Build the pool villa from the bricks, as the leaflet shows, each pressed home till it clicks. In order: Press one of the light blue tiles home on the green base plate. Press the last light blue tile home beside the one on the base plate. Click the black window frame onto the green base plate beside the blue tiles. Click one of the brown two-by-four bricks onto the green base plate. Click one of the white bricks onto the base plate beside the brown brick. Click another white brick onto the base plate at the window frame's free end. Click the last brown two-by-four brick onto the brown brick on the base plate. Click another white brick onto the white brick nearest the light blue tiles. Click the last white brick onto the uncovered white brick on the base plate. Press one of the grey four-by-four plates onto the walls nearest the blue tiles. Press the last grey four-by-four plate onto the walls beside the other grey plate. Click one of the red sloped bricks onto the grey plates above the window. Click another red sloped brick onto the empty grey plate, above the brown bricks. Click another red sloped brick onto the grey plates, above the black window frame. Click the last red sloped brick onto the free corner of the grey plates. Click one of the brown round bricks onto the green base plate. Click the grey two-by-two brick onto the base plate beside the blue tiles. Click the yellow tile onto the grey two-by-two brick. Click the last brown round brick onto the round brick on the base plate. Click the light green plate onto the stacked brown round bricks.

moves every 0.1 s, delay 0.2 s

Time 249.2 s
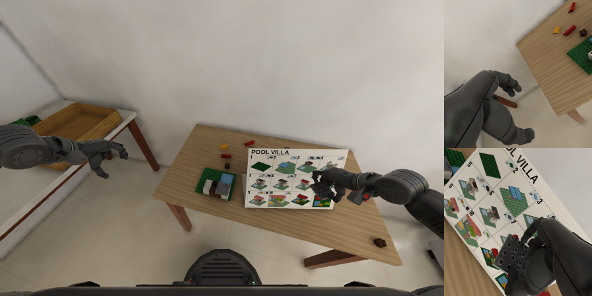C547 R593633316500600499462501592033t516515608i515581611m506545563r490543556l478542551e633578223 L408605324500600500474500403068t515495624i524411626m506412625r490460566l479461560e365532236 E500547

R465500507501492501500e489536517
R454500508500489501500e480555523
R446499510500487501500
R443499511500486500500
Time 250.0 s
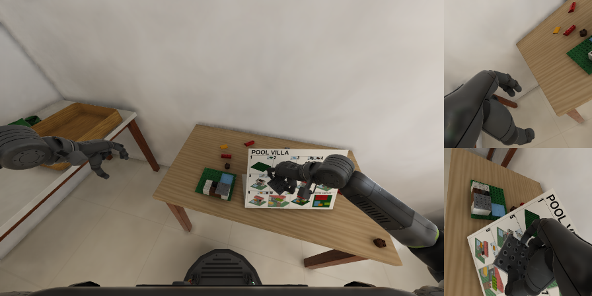C547 R553634322501600499434501575033t516515608i515581611m506545563r490543556l478542551e622600250 L408606324500600500474500403068t515495624i524411626m506412625r490460566l479461560e365532236 E500547

R444500509500486500500
R444499509501487500500
R445499510501487501500
R444500511500487501500
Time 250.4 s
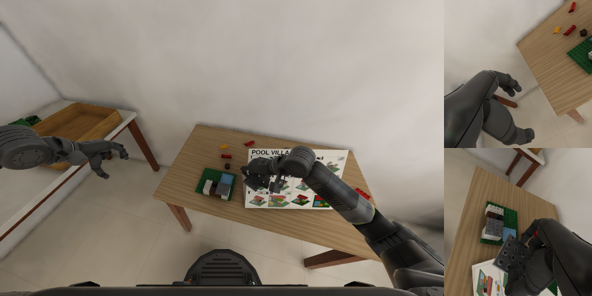C547 R529634326501600499421501561033t516515608i515581611m506545563r490543556l478542551e606610267 L408606324500600500474500403068t515495624i524411626m506412625r490460566l479461560e365532236 E500547

R445500512500486500500
R447499515500486500500
R451502519500487501500
R460512523500489501500
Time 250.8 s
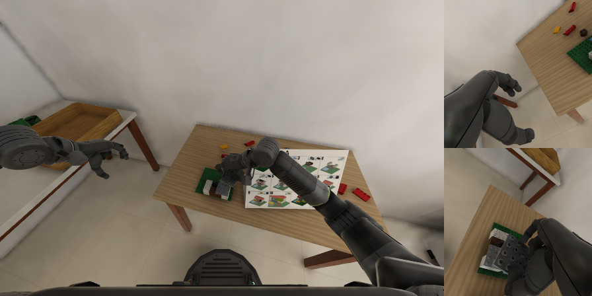C547 R505634330501600500410501544033t516515608i515581611m506545563r490543556l478542551e587613281 L408606324500600500474500403068t515495624i524411626m506412625r490460566l479461560e365532236 E500547

R473525522501491501500
R486535515501495501500e485502502
R495541507501498501500
R500543502
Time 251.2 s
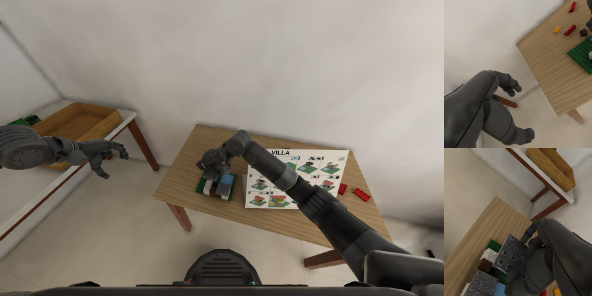C547 R488639339501600499404501528033t516515608i515581611m506545563r490543556l478542551e572611291 L408606324500600500474500403068t515495624i524411626m506412625r490460566l479461560e366532235 E500547

R502542500
R502535500
R501529499
R501522499
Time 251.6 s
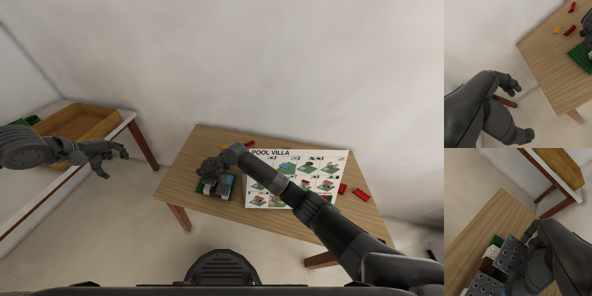C547 R486657341501600500403501526033t516515608i515581611m506545563r490543556l478542551e569614288 L408606324500600500474500403068t515495624i524411626m506412625r490460566l479461560e366532236 E500547

R501515500500500500500
R501506500
hold
R501499499
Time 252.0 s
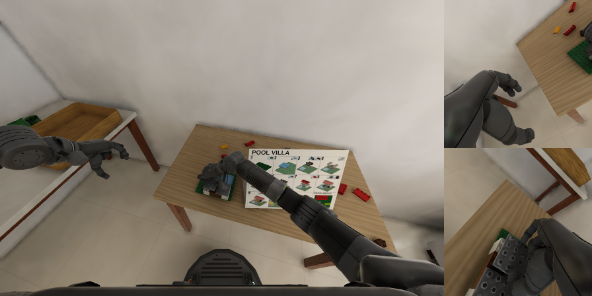C547 R486667341501600500403501526033t516515608i515581611m506545563r490543556l478542551e567617285 L408606324500600500474500403068t515495624i524411626m506412625r490460566l479461560e366532236 E500547

hold
R501501499
R500505498500497500500
R500508497500496500500
R501505498t498512497i503486496
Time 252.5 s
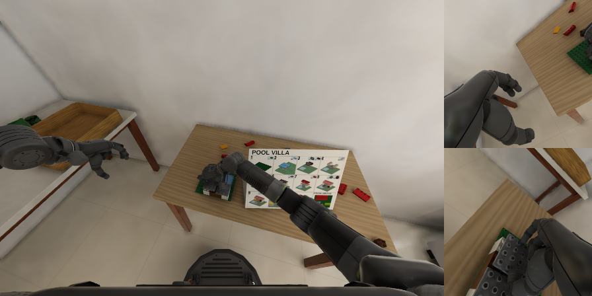C547 R486668341501600500403501526033t516515608i515581611m506545563r490543556l478542551e567617285 L408606324500600500474500403068t515495624i524411626m506412625r490460566l479461560e366532236 E500547

R502502499
R502501499
R502502499
Rt501511497i501489497
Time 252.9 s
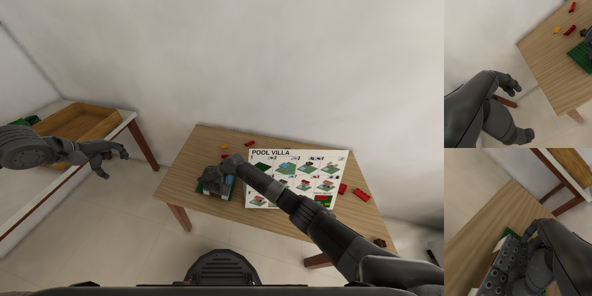C547 R486670340501600500403501523031t515516608i516580611m506545563r490543556l478542551e566617285 L408606324500600500474500403068t515495624i524411626m506412625r490460566l479461560e366532236 E500547

hold
Rt501511498
hold
Rt501507499i501493499
Rt500502500i500498500
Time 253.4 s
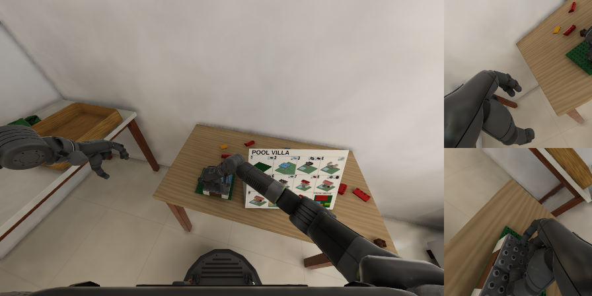C547 R486671340500600500403500523029t513517608i516578610m506545563r490543556l478542551e566617285 L408606324500600500474500403068t515495624i524411626m506412625r490460566l479461560e366532236 E500547

R502501500t500499500i500501501
R502500500t500498500i500502503
R502498500i500502504
R502497500
R501496500
R500494501500500500500i500502501
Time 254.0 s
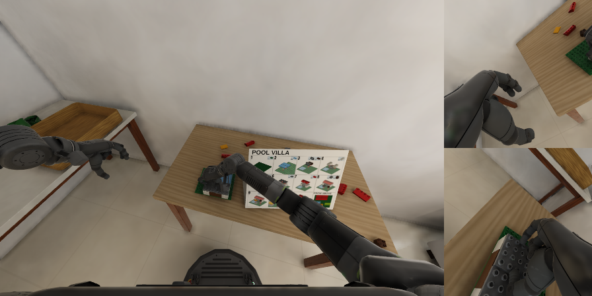C547 R486670340500600500403500523032t513515608i516579613m506545563r490543556l478542551e567617285 L408606324500600500474500403068t515495624i524411626m506412625r490460566l479461560e366532236 E500547

R499493502500499501500t500499501i500501500m500500501
R499495501t500498502i499500497m500499505r500497503l500499501
Rt501498502m500499506r500498506l500498503
Rm500500506r500499505l500498505
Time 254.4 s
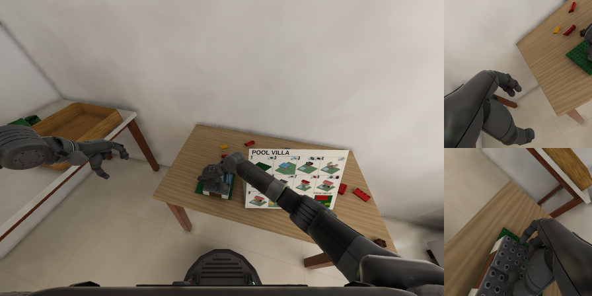C547 R486668341500600500402500522033t514515608i516581614m506545563r490543556l478542551e567617285 L408606324500600500474500403068t515495624i524411626m506412625r490460566l479461560e366532236 E500547

Rm500500506r500500503
Rt502504496i501497496m500500506r500500506l501499506
Ri501496496
R500500500501500500500t501504497i501496497
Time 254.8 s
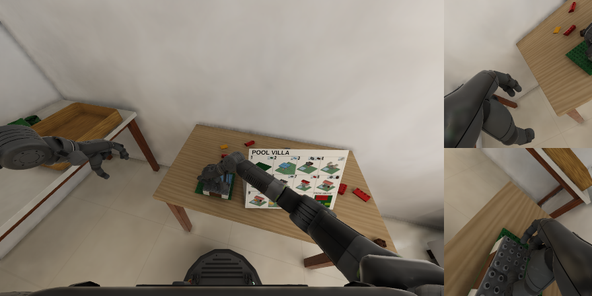C547 R486668341500600500402500522034t514513610i515580611m506544571r490540561l478540555e567617286 L408606324500600500474500403068t515495624i524411626m506412625r490460566l479461560e366532236 E500547

Rt501505499i501496499
Rt501505500i501495500
Ri501495500
R501500500i500495500
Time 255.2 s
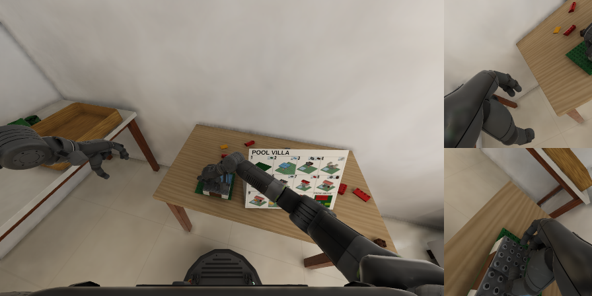C547 R485668341500600501402500522025t516519606i517574607m506544574r490540566l478539559e567617286 L408606324500600500474500403068t515495624i524411626m506412625r490460566l479461560e366532236 E500547

Rt500502500i500495500
Ri500495500
R501500499t500503500i500496501
Rt500503500i500495500
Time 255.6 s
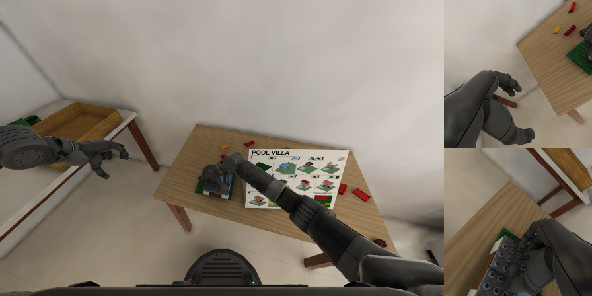C547 R485668341500600501402500522018t517523606i517568607m506544574r490540566l478539560e566617286 L408606324500600500474500403068t515495624i524411626m506412625r490460566l479461560e366532236 E500547

Rt501504500i501495500
R501500500t501504500i501495500
Rt501504500i501495500
Rt500504500i500495500
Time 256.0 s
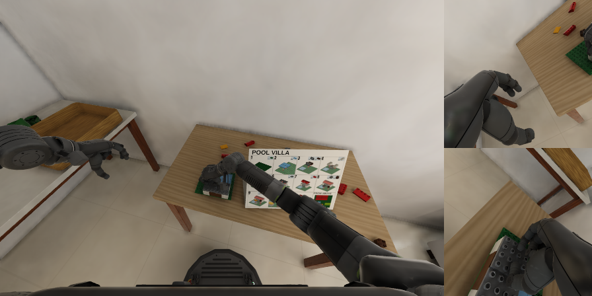C547 R485669341500600501402500522011t517527606i518562608m506544574r490540566l478539560e567617285 L408606324500600500474500403068t515495624i524411626m506412625r490460566l479461560e366532236 E500547

Rt500503500i500495500
R501500500t500504500i500495500
Rt500504500i501495500
R501501499t500504500i501495500
